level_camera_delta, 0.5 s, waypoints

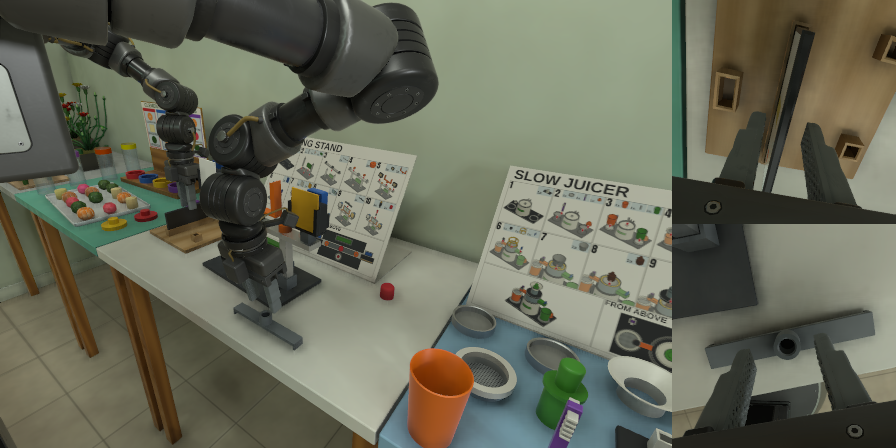R -121 382 517, 12 98 16, 80 0 -60, 47. L -415 360 930, 0 100 -1, 79 -1 -61, 30. Base. Camera 448, 1 41 91, 100 -2 0

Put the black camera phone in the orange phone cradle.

R500500500 L500524500500500500500 B500500500
